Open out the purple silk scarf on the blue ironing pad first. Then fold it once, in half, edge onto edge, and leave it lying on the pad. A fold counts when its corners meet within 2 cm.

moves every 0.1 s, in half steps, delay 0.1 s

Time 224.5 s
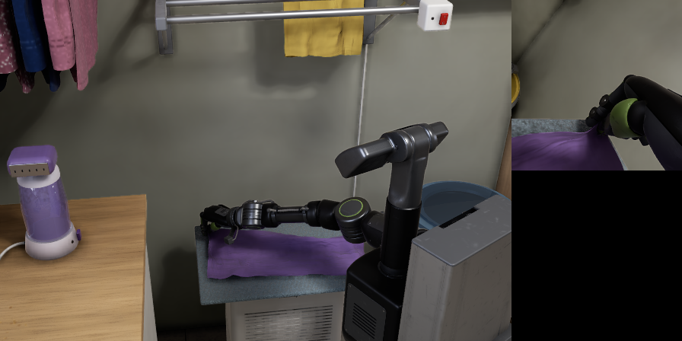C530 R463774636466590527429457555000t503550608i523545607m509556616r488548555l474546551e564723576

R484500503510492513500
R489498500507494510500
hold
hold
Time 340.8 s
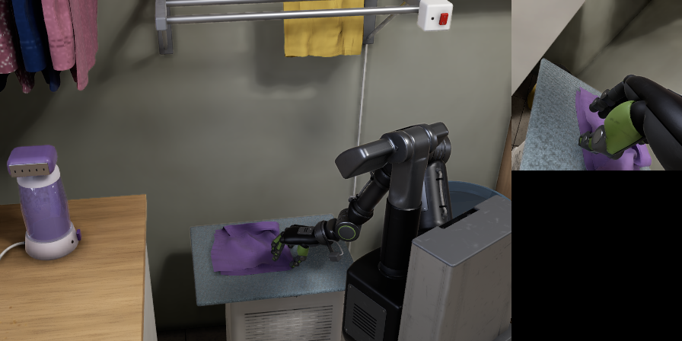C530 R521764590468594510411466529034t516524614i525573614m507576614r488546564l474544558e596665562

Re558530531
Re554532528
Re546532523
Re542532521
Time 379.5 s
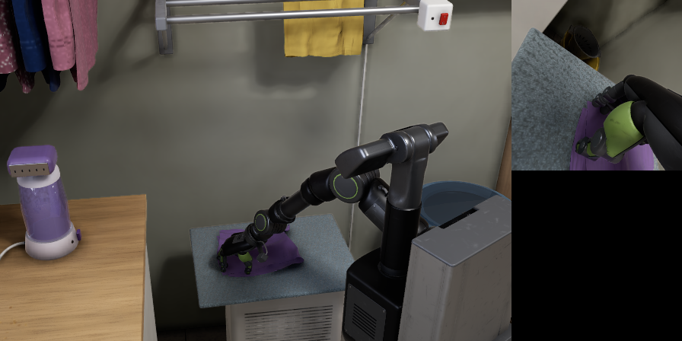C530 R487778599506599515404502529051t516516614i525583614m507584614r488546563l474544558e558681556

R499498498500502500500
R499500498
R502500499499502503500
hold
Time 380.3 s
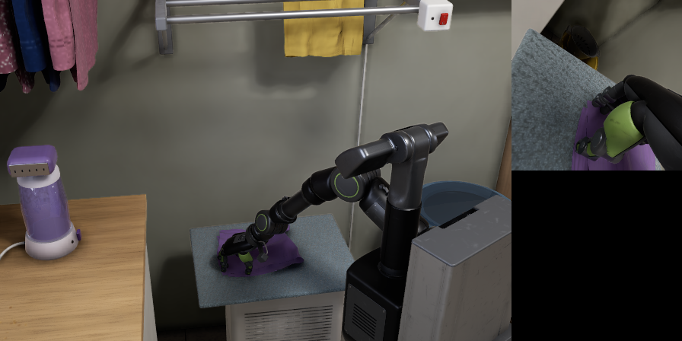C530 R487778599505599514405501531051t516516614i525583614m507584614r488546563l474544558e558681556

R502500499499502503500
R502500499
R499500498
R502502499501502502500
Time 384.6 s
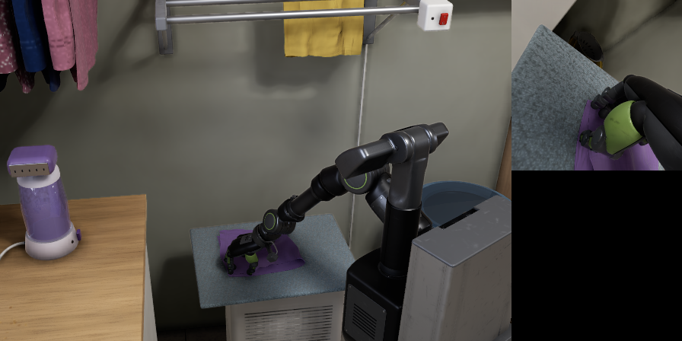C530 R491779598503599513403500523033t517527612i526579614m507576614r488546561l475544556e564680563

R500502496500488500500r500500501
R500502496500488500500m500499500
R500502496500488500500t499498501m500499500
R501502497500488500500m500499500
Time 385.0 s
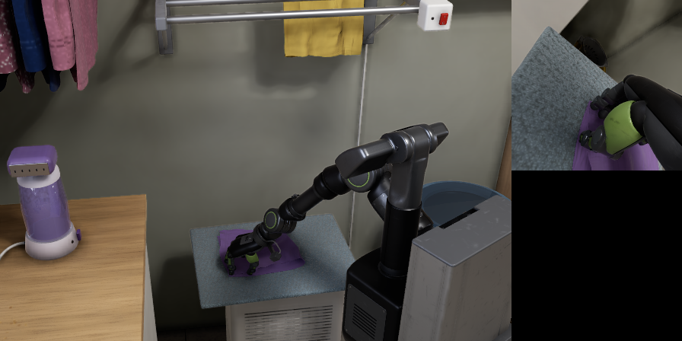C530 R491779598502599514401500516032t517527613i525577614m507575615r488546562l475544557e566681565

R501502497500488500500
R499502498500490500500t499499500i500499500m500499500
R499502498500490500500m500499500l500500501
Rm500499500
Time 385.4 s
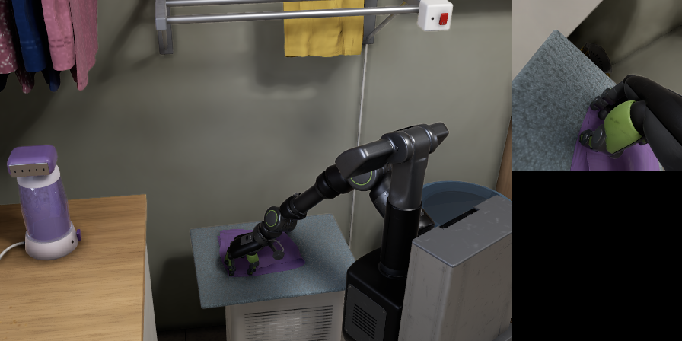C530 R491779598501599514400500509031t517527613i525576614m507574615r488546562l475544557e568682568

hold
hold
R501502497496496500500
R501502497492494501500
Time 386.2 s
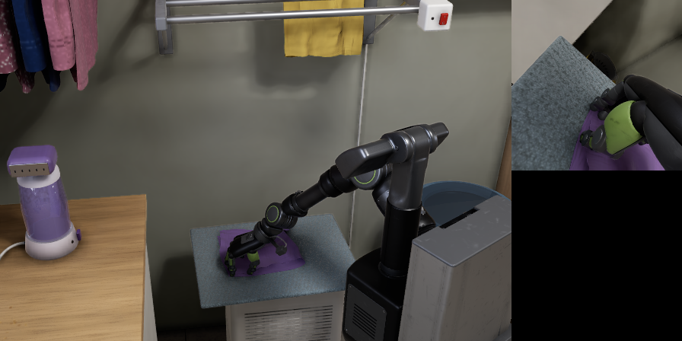C530 R491779597500600508400499503030t517527613i525575614m507573614r488546562l474544557e571685572

R501502497493492503500
R501502497496490502500
R501502497496488502500
R498502496498488501500
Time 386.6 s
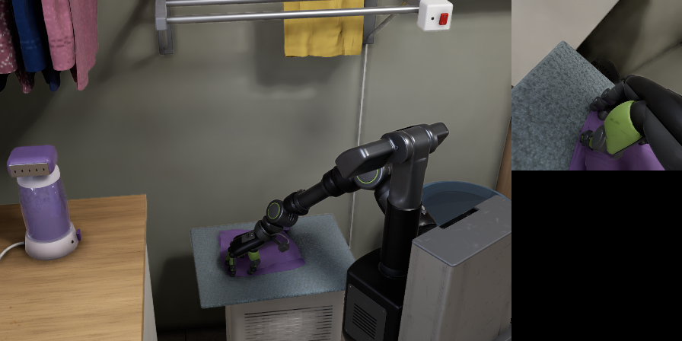C530 R491779597498600503400498498030t516528613i525575614m507572614r488546562l474544557e573687574

R498502496498488501500
R500502496497488499500
R501502497497488499500
R500502496498488501500
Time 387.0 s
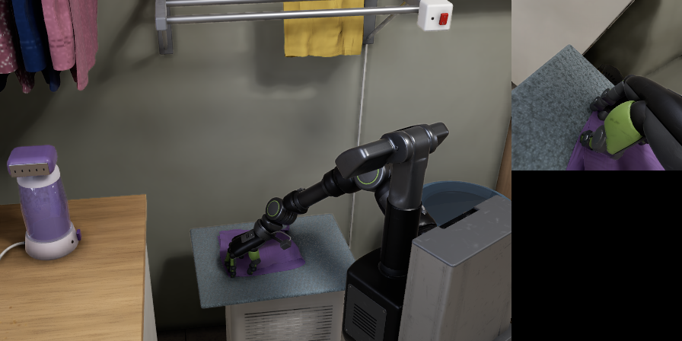C530 R491779597498600501401498488030t516527613i525575614m507572614r488546562l474544557e574689576

R500502496498488501500
R500502496498490501500
R499502498498494501500
hold
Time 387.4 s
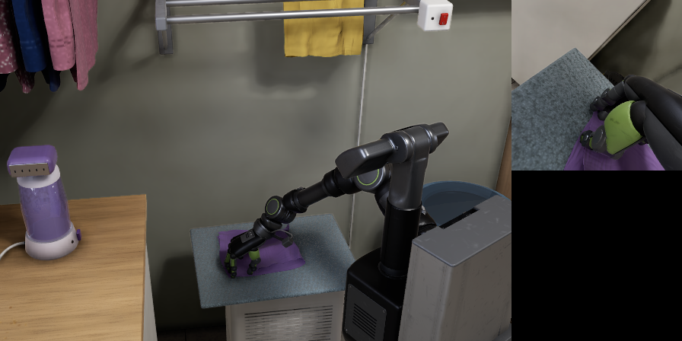C530 R491779596497600500402497481030t516527613i525575614m507572614r488546562l474544557e575691577

hold
R499502498500496500500
R498502496500494500500
R498502496500492500500
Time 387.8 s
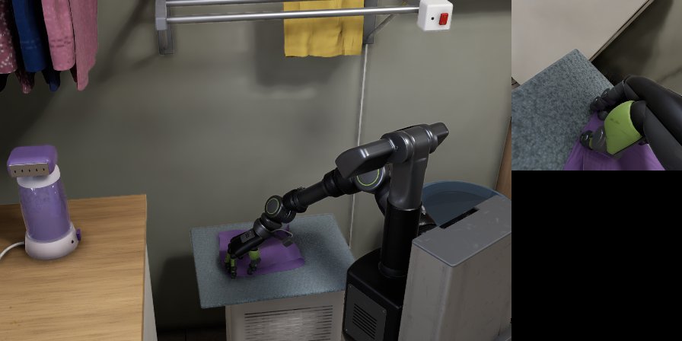C530 R491779596497600499402497479030t516527613i525575614m507572614r488546562l474544557e575692578

R501502497500492500500
R501502497500492500500
R501502497500492500500
hold
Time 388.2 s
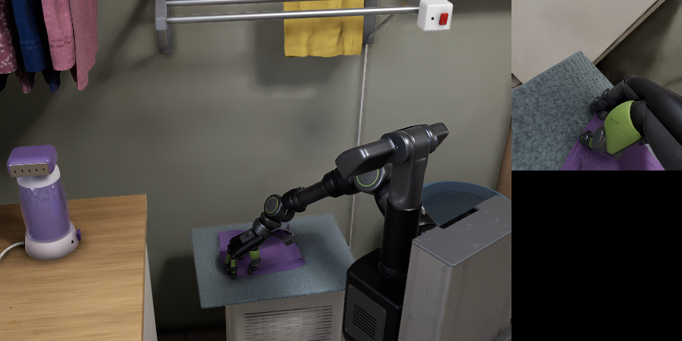C530 R492779596498600499403497474030t516527613i525575614m507572614r488546562l474544557e575693578

R499502498
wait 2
R499494498
R498486496
R498474495
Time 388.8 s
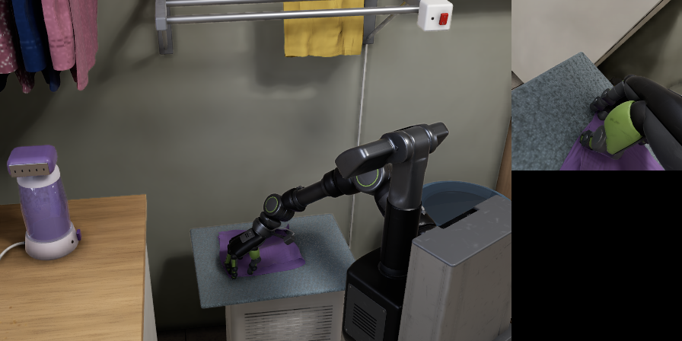C530 R492779596498600499404498473031t516527613i525575614m507573614r488546562l474544557e575693578

R500464491t500494501i500504500m500507500r500500501
R502452486t500492501i500507500m500509500
R505444478500502500500t500493500r500500501
R508440464500510504500
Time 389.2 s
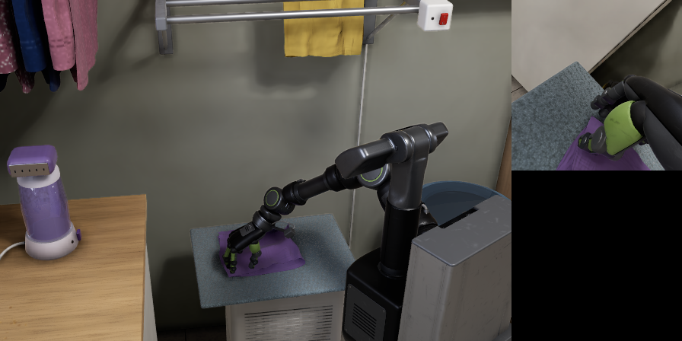C530 R492771594497600499404497473042t516521614i525580614m507579615r488546563l474544557e576688576

R515444450498520510500
R519448441497524512500
R520450436499526512500
R517458444498522510500
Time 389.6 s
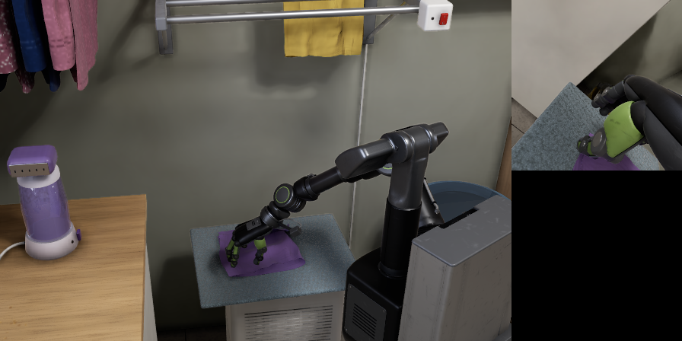C530 R495760584491600499401491486046t516519613i525582614m507581614r488546563l474544557e584677572

R512470458499516507500
R507484477498508505500
hold
R499500498500500500500
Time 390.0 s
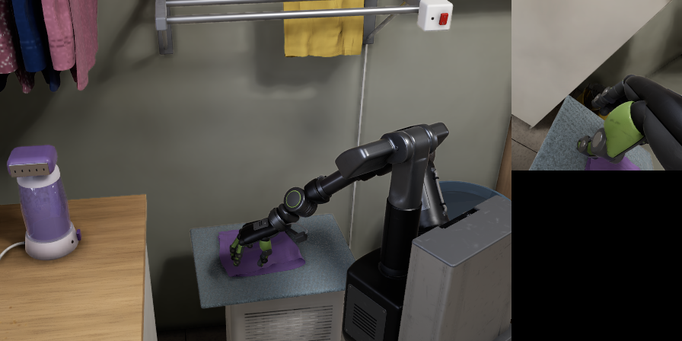C530 R497755577485599499401485496046t516519613i525582614m507581614r488546563l474544557e590670567

hold
R499500498
R502490490t500494501i500505500m500506500
R504476474t500489500i500510498m500511500
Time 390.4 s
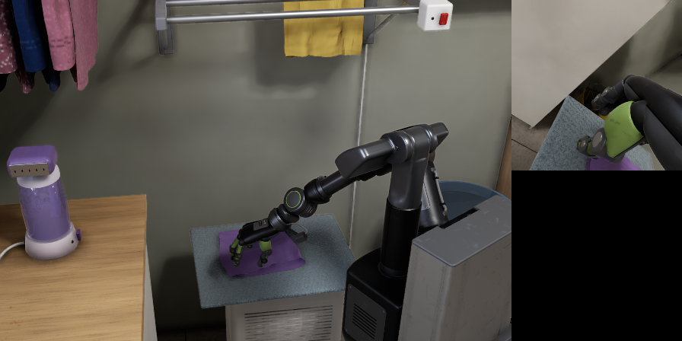C530 R497755577486599499401486496046t516519613i525582614m507581614r488546563l474544557e590670567

R503464459501500502500t500484500i500515497m500516500
R505458452t500484500i501516497m500515500
R506458451499500503500
R507458453499500503500i500506498
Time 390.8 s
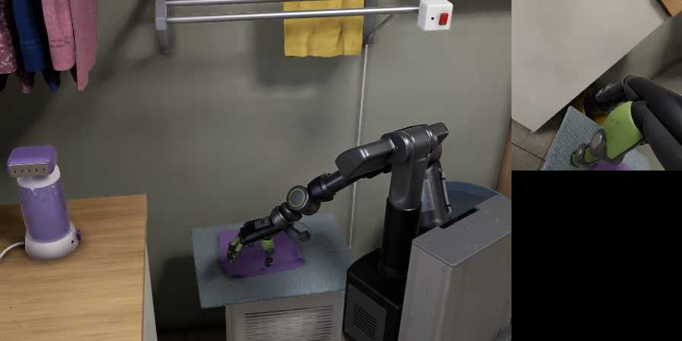C530 R498748569485599500401485496081t516501614i526597611m507599615r488546563l474544557e592665561

R506460455
R504464461501500502500
R502476471
R502488486
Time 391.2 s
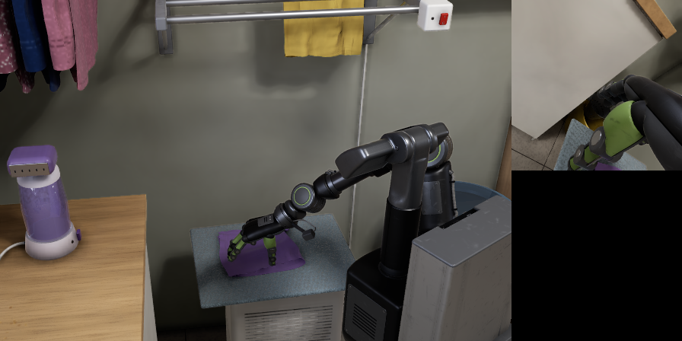C530 R499740560483599500402483497083t516498614i526601609m507602615r488546563l474544557e596660553

hold
hold
hold
hold
hold
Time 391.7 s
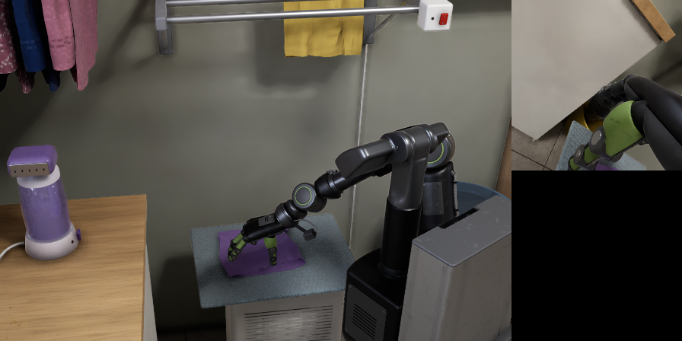C530 R499739559483599500402483497083t516498614i526601609m507602615r488546563l474544557e597659552

R498514514502510504500
R497530528502520510500
R497544541504530514500
R499548547505532515500
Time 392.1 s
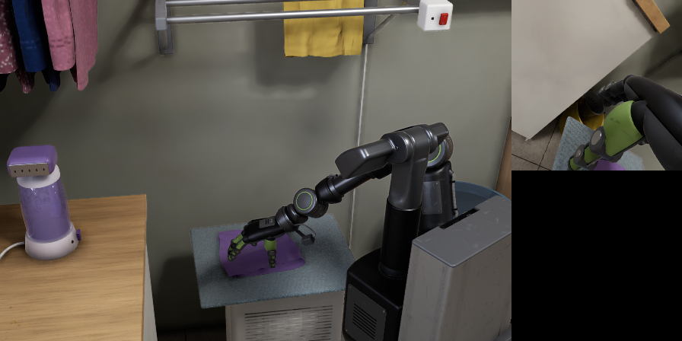C530 R499743563479598502402479505083t516498614i526601609m507602615r488546563l474544557e596660554

R497550547505534515500e491536557
R497552547505534515500
R497552547505534515500
R497552547505534515500
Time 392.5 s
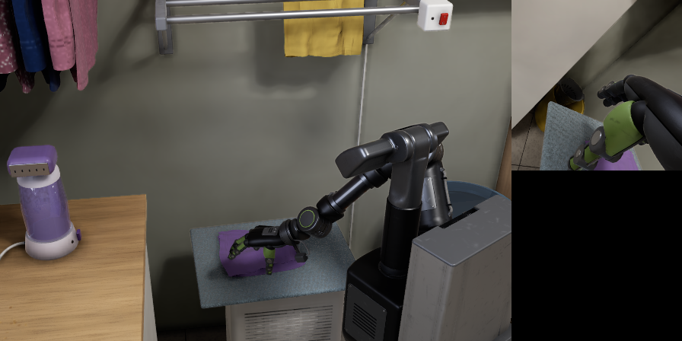C530 R498752572471595510408469524083t516498614i526601609m507602615r488546563l474544557e595667564

R495550548505534515500
R496546546507534515500
R496540539506528513500
R497530528504522509500
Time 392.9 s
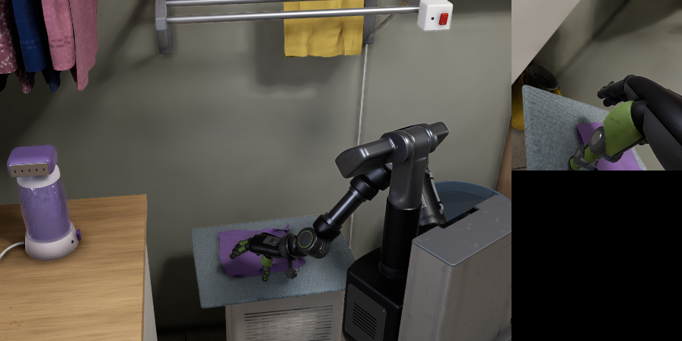C530 R497763582465591520420459544083t516498614i526601609m507602615r488546563l474544557e589677574

R498516516502512505500
hold
hold
R499500498
R499500498
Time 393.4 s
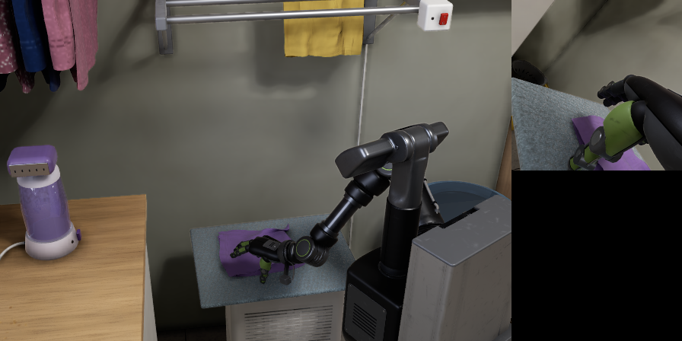C530 R497767587463589526427455551083t516498614i526601609m507602615r488546563l474544557e586682576

R502486490
R505462476499498498500
R507438462498496495500
R507422453495494494500
R509418448495494494500e540438447
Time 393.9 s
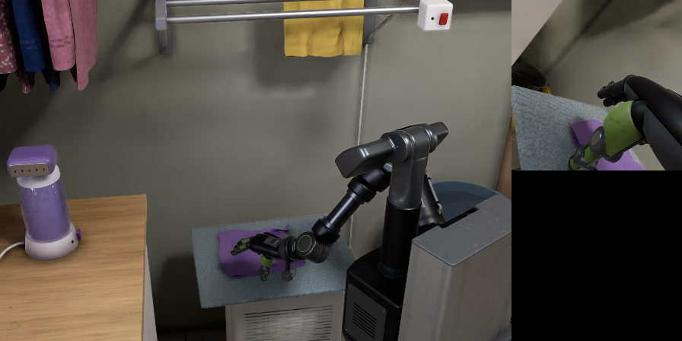C530 R498761583464590525425456550083t516498614i526601609m507602615r488546563l474544557e588676573

R509420448497494493500e542444442
R509426452498494495500e538448439
R507438462498496495500e532462448
R504460474e524480470
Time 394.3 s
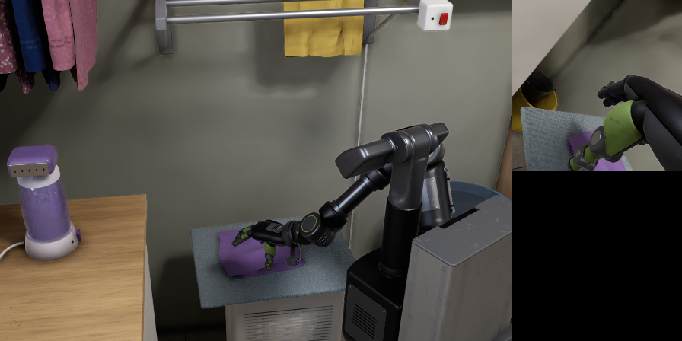C530 R500745572467592521422461548083t516498614i526601609m507602615r488546563l474544557e596665561

R501482487e512494488
Re504498498
hold
hold
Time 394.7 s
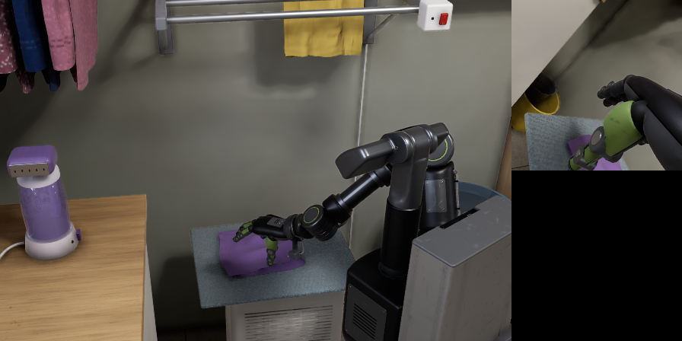C530 R500739569468593520421462548083t516498614i526601609m507602615r488546563l474544557e599662557

hold
hold
hold
R498500501
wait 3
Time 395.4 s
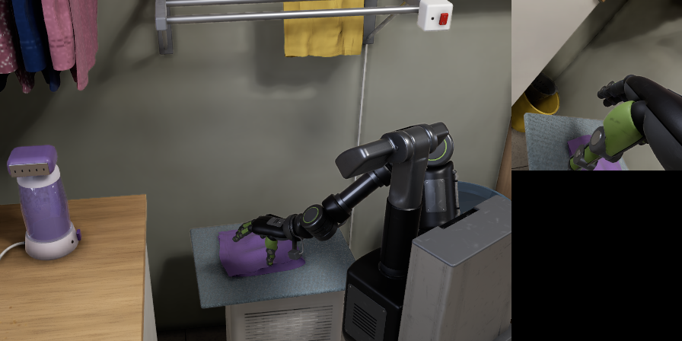C530 R500740569468593520421462548083t516498614i526601609m507602615r488546563l474544557e599662557

hold
hold
hold
hold
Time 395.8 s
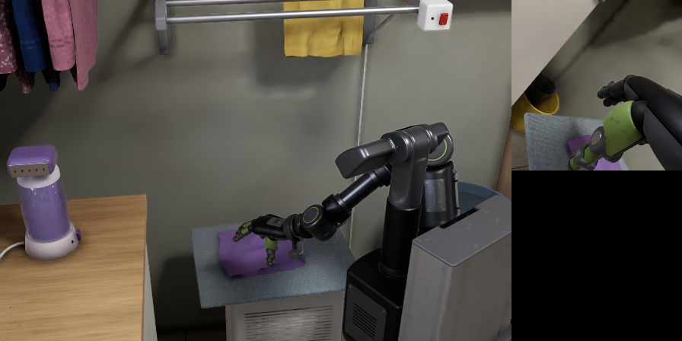C530 R500740569468593520421462548083t516498614i526601609m507602615r488546563l474544557e599662557

hold
hold
hold
hold
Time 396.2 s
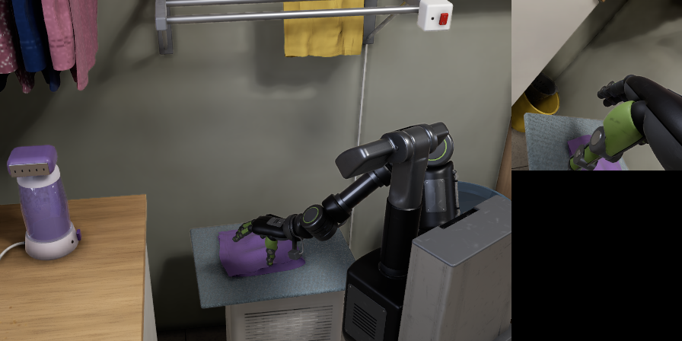C530 R500740569468593520421462548083t516498614i526601609m507602615r488546563l474544557e599662557

done
